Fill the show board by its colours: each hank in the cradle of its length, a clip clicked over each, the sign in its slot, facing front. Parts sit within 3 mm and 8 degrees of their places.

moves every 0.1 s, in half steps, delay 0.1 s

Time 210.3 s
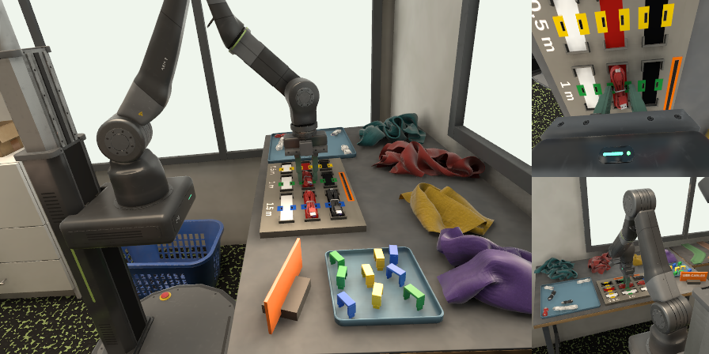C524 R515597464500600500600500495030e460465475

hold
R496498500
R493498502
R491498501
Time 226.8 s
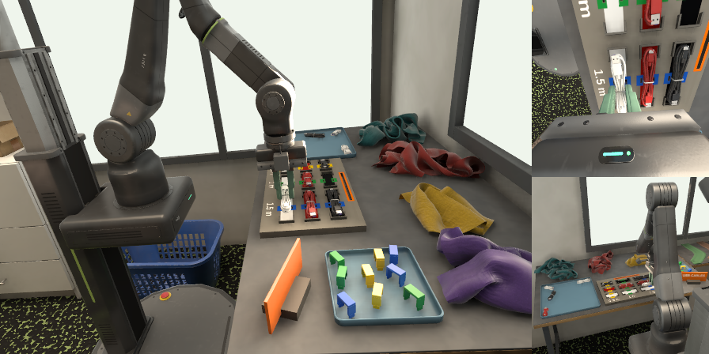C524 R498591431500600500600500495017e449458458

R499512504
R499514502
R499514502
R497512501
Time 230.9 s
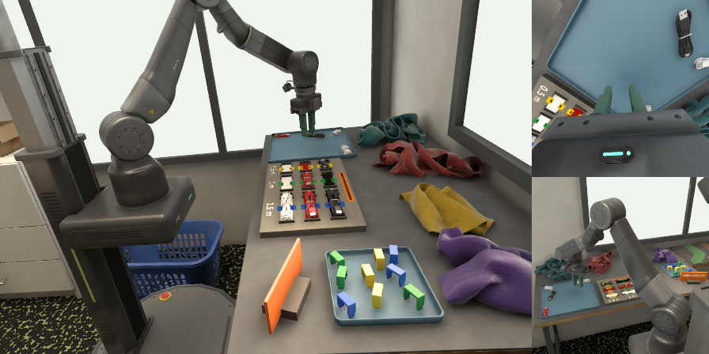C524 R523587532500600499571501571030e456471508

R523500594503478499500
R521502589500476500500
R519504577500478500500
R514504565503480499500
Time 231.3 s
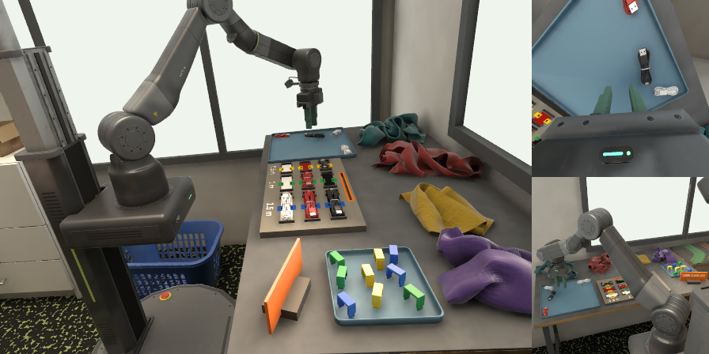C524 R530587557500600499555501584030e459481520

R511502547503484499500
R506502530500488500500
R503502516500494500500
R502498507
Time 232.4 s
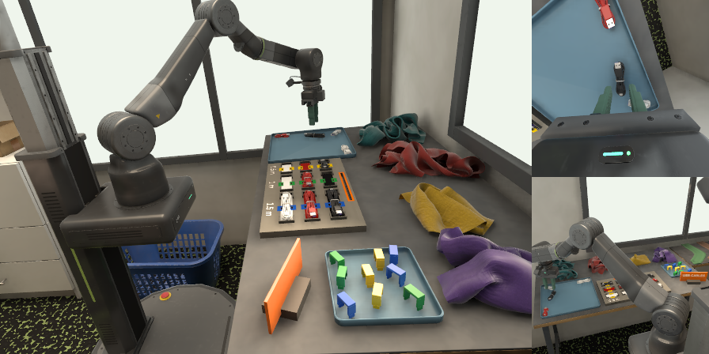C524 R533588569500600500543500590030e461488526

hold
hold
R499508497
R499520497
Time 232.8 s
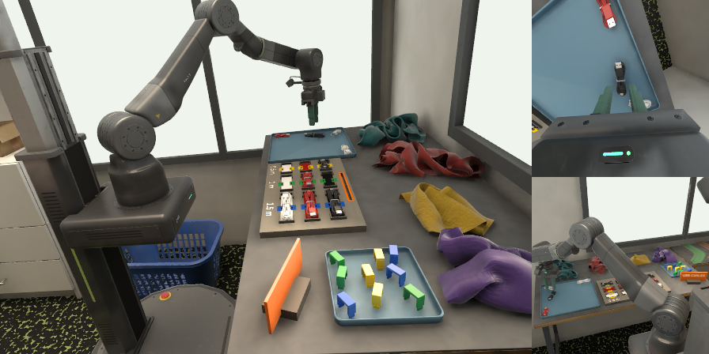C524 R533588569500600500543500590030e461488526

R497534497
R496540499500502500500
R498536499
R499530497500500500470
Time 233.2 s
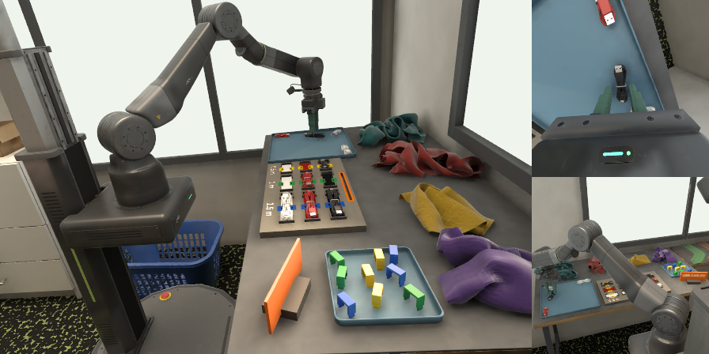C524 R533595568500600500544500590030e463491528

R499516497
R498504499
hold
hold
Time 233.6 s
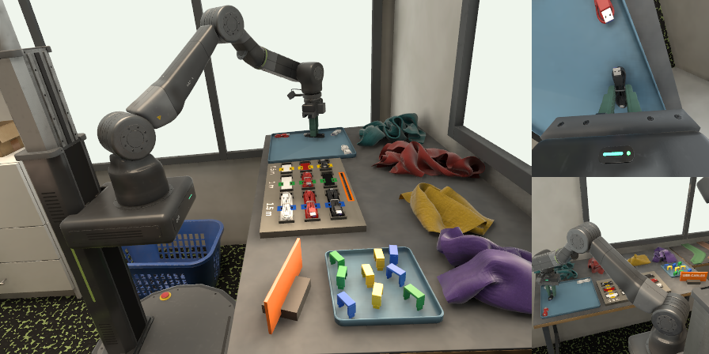C524 R533600568500600500544500590018e464493529

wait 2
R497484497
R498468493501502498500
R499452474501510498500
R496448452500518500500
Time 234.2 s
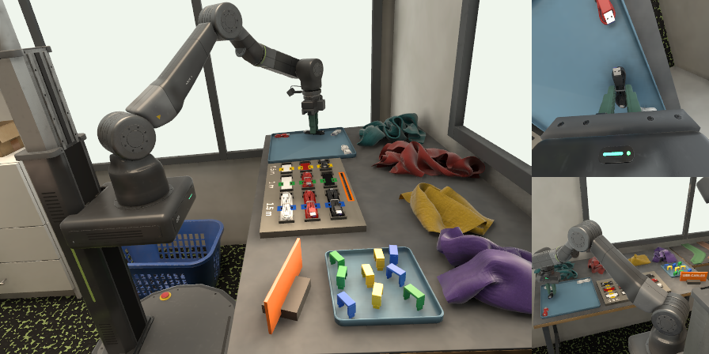C524 R533597568500600500545500590018e463491528

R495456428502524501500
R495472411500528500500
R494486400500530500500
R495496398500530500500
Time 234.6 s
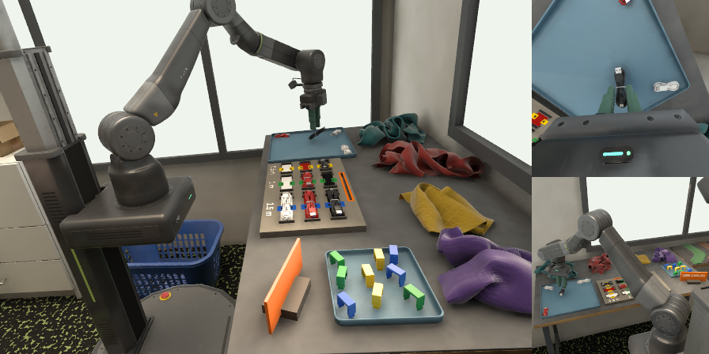C524 R532588551501600500562499579019e461481518

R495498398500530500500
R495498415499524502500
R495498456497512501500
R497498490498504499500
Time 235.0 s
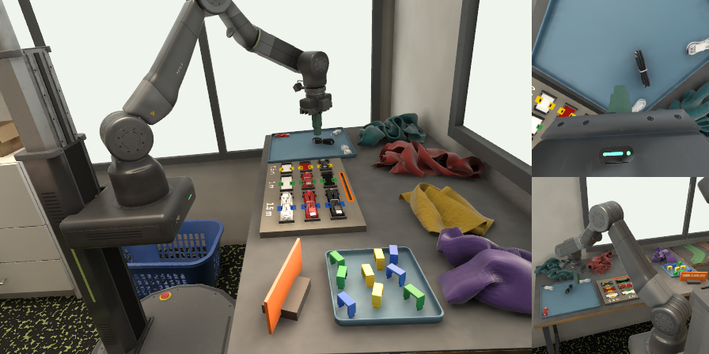C524 R531588531500600501576500565000e461474507

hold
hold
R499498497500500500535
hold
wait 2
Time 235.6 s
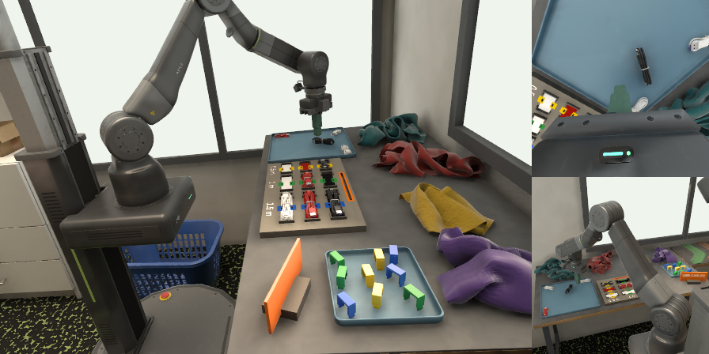C524 R531588531500600500577500564000e460474507

hold
hold
hold
hold
R500498504500496500500
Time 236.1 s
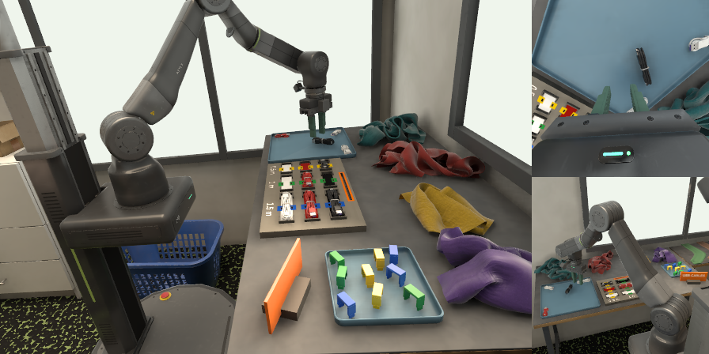C524 R531588531500600500577500564035e460474507

R504498512500492500500
R509502527500484500500
R515504540500476500500
R516506542500474500500
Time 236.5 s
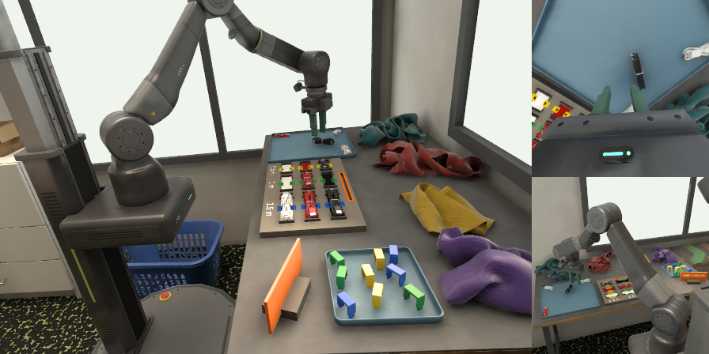C524 R533588536500600500570500571035e461476509

R516506538500476500500
R512508530500482500500
R509506522503486499500
R504502512503492499500
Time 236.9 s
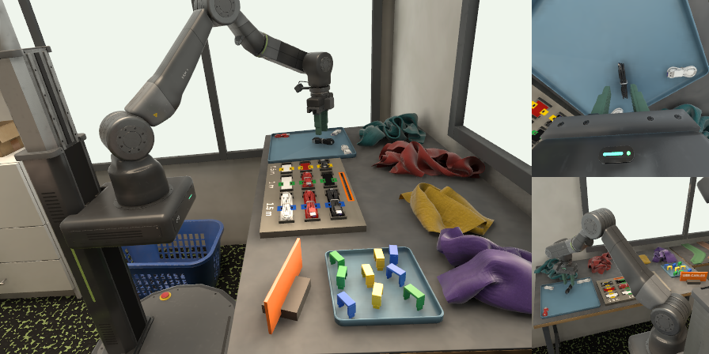C524 R536590543500600499559501581035e464481514

R500500504
R500500500500498500500
hold
hold
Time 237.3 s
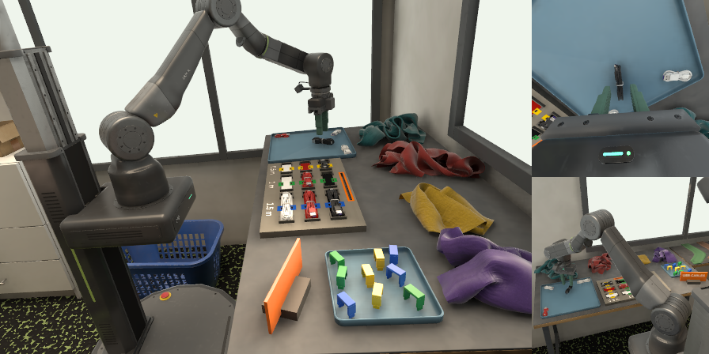C524 R537591545500600500555500584035e465482515

hold
R498504499500502500500
R497510501
R497518501
R498520499
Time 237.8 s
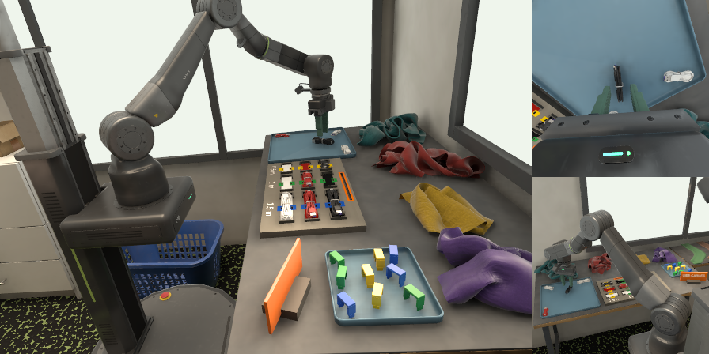C524 R537593545500600500556500583035e465483515

R500520500
R500516500
R501510503
R501504503
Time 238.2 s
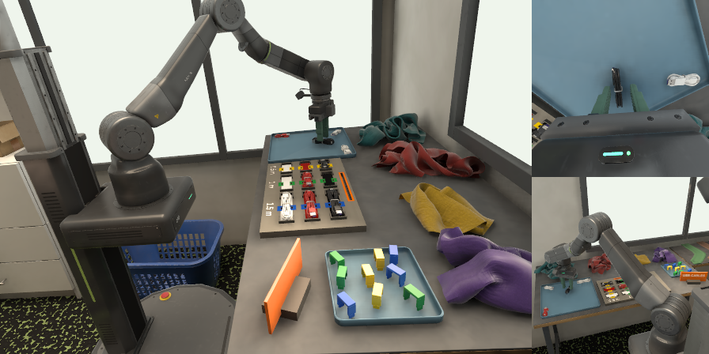C524 R538597546500600500556500583035e467486516

R502498505
R502494505
R504492508
R505490508
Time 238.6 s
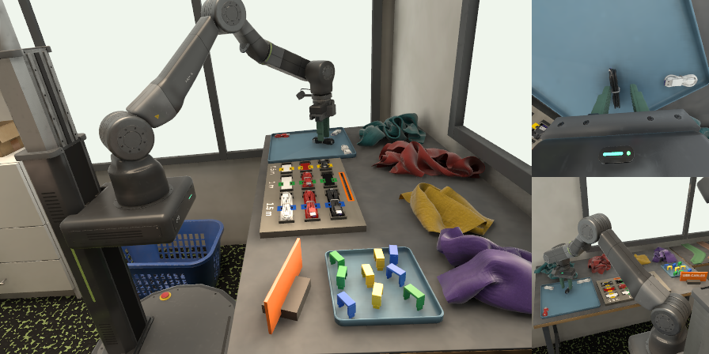C524 R538597547500600500556500583035e467487517

R505492508
R504494508
R505494508
R505494508
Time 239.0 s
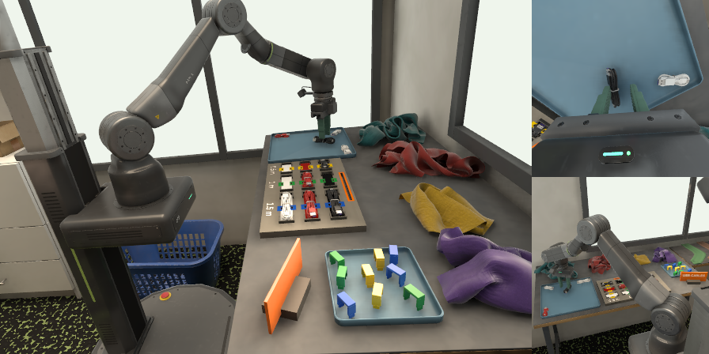C524 R540596549500600500556500583035e468488518

R502496505
R498494499
R496488494
R493486491
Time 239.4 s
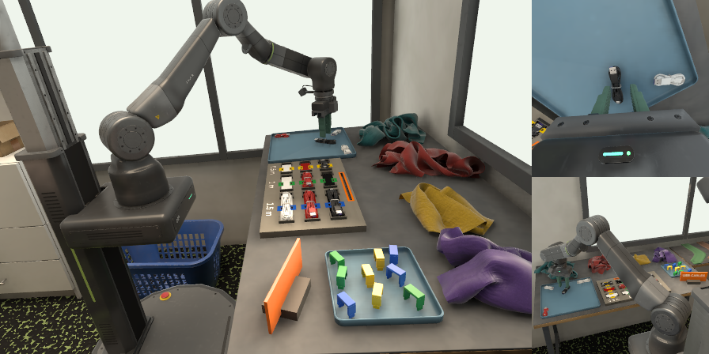C524 R541595550500600500556500583035e468488518

R492488488
R493490489
R496492494
R497496497
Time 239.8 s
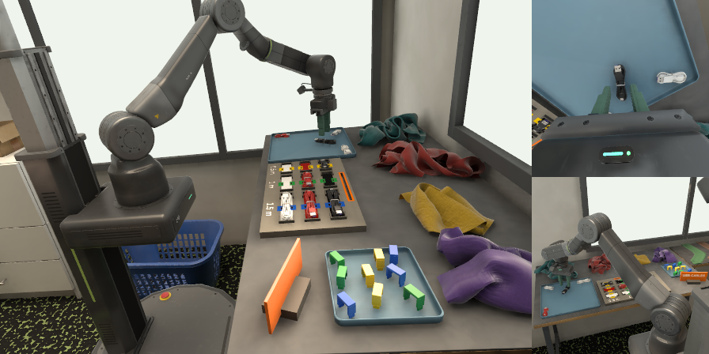C524 R539593549500600500556500583035e467486517

hold
hold
R498502499500500500495
R501508498500498500500
R501516498
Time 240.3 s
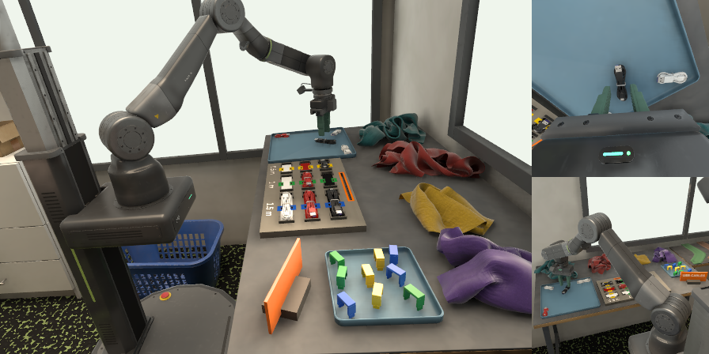C524 R539593548500600500556500583033e467486517

R501522498
R499524497
R499524497501500498470
R499514497
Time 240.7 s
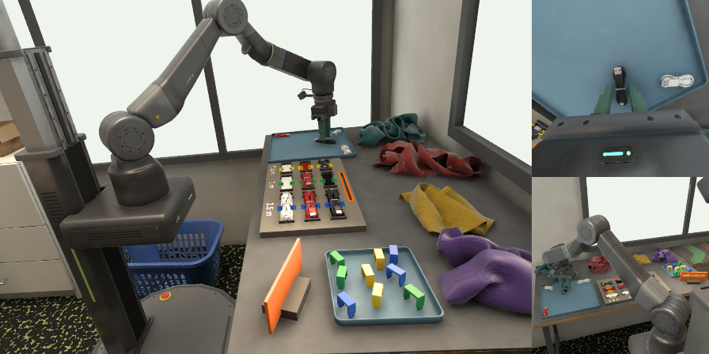C524 R540598548500600500555500584020e468488518

R496508499
hold
hold
R498508499500500500512
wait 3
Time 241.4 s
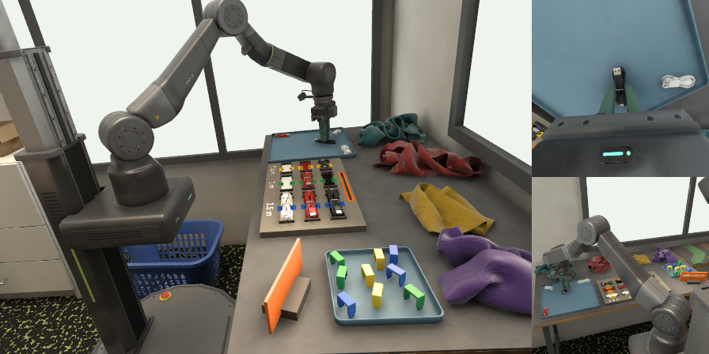C524 R540599548500600500555500584018e469489518

hold
R497496497500500500500
R497488497
R499476497
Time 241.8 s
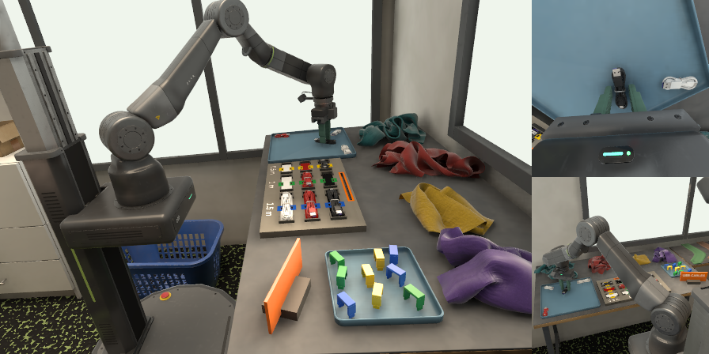C524 R540600548500600500555500584030e469489518

R498460499
R498450499
R498454499
R499468497
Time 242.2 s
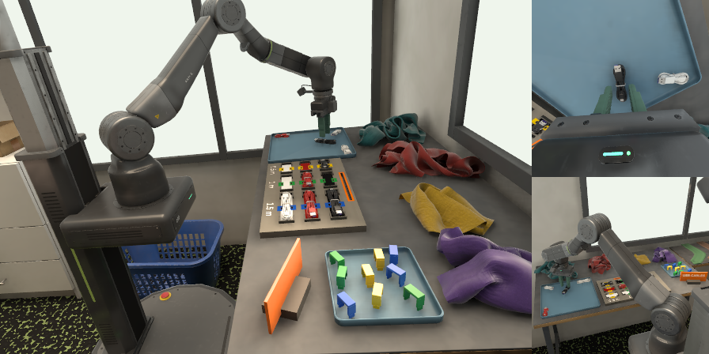C524 R540593548500600500555500584030e467486517

R499484497
R498492499
hold
hold
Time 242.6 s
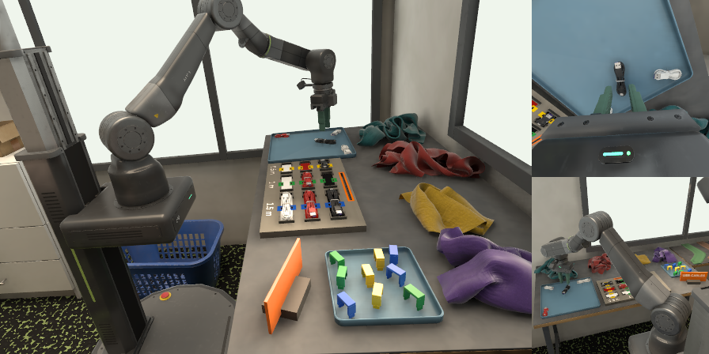C524 R540588548500600500555500584030e466484516

hold
R499508497
R499520497500498500500
R498534499
R498542499
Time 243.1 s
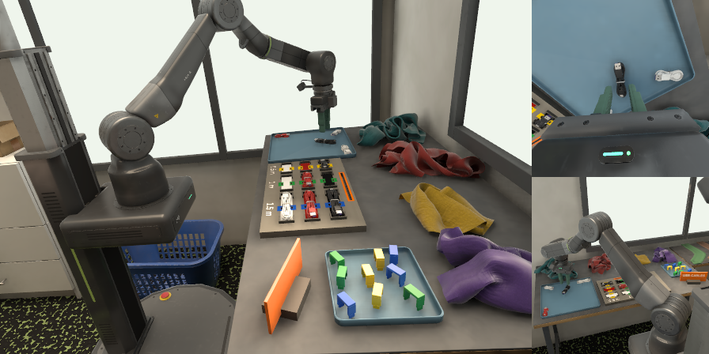C524 R540591548500600500554500584030e466485517

R496538499
R498528499500500500470
R499516497
R499506497
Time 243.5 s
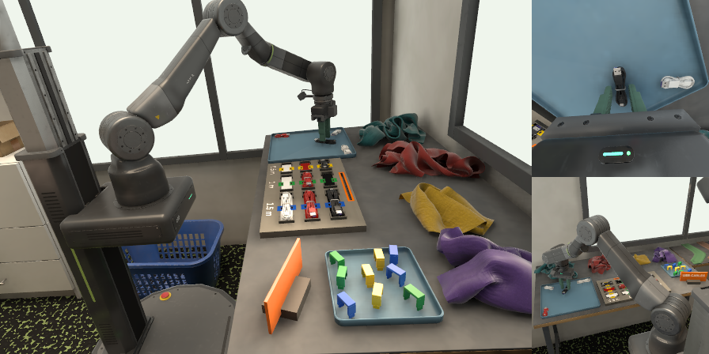C524 R540599548500600499554501584030e469489518

hold
R498498499
hold
hold
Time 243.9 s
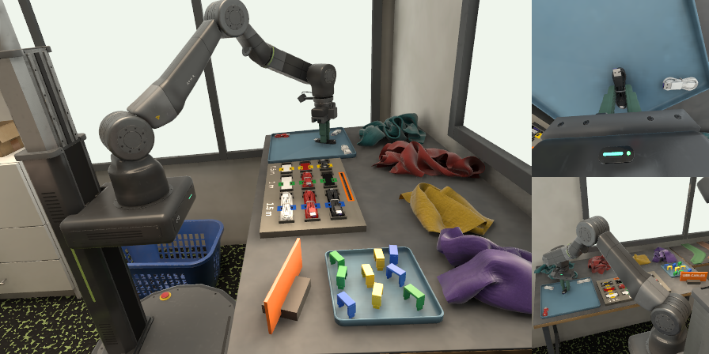C524 R540600548500600499554501584018e469490519

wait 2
R499484497
R498468493501502498500
R494452476501510498500
R491448454500518500500
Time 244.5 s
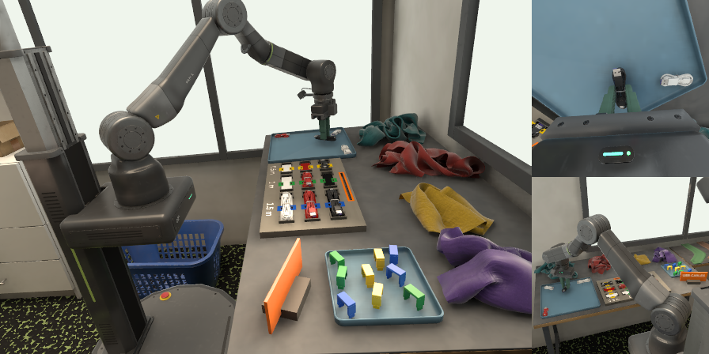C524 R540596547500600500555500583018e468488518

R488458428502526501500
R485476407500532500500
R485488396499534502500
R485494396499534502500
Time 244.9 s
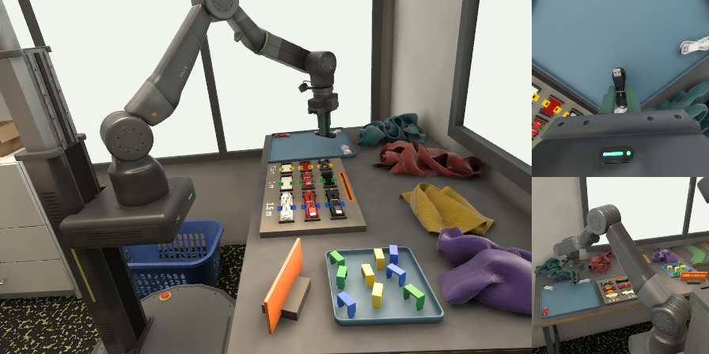C524 R537588530500600500572500570018e464478508

R486498395500534500500
R484498394498534499500
R484498394498534499500
R483498396500534500500
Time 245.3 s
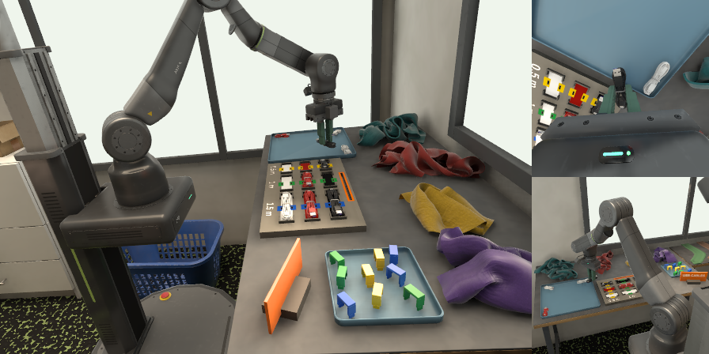C524 R534588507500600500588500548018e463472497

R486498395500532500500
R485498396500532500500
R483500400500534500500
R486504405498534499500
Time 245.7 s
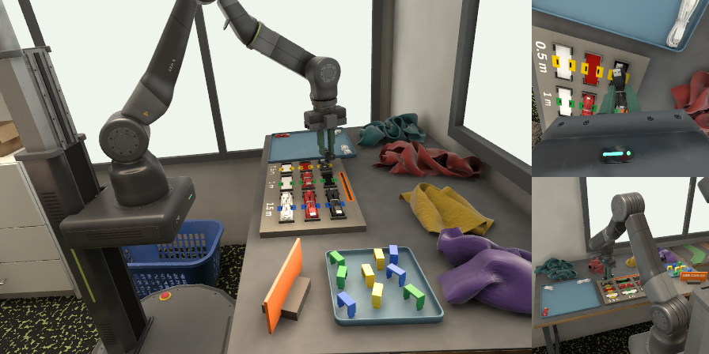C524 R532588487500600501596500528018e462468485

R488506417498532499500
R490508430499528502500
R491508448500522500500
R493508466498516499500
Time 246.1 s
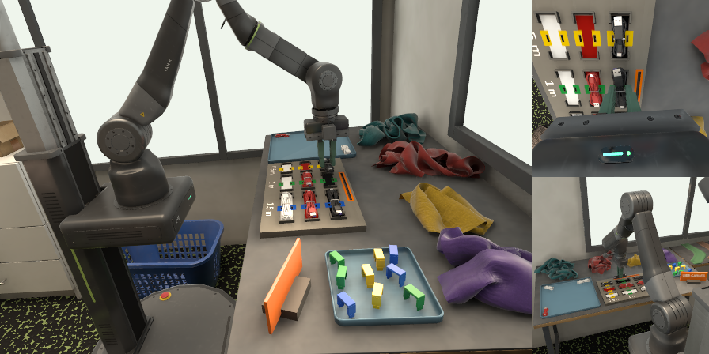C524 R529590468500600500600500504018e463467476

R496504482498510499500
hold
hold
R498498499
hold
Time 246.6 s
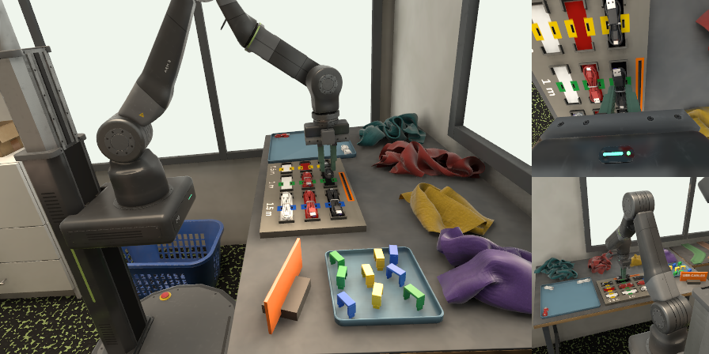C524 R528591464500600500600500495018e463467474

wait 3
R497498501
R499500504
hold
hold
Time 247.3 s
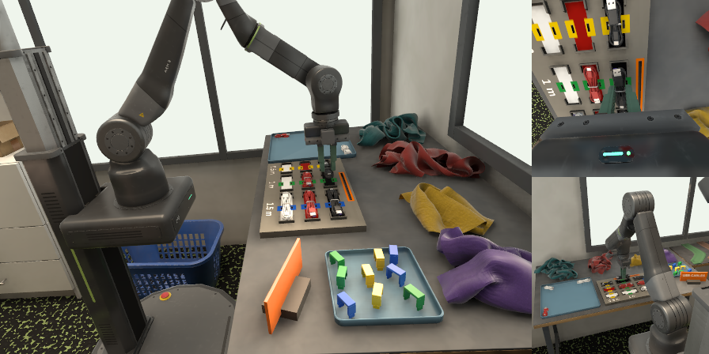C524 R528591464500600500600500495018e463467474

hold
R498504499
R498510499
R498514499
R498514499
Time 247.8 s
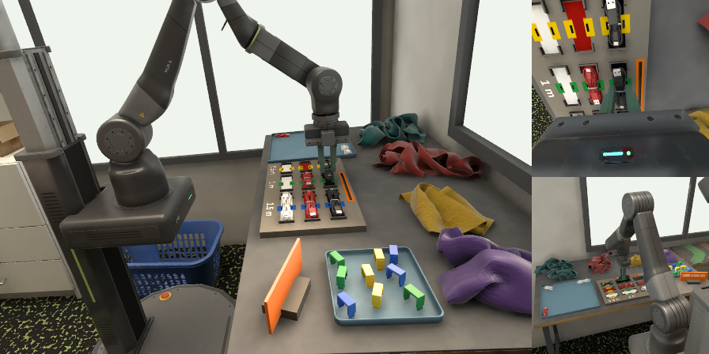C524 R528592464500600500600500495018e464468474

R498512499
R498510499
R498508499
R498506499500502500512
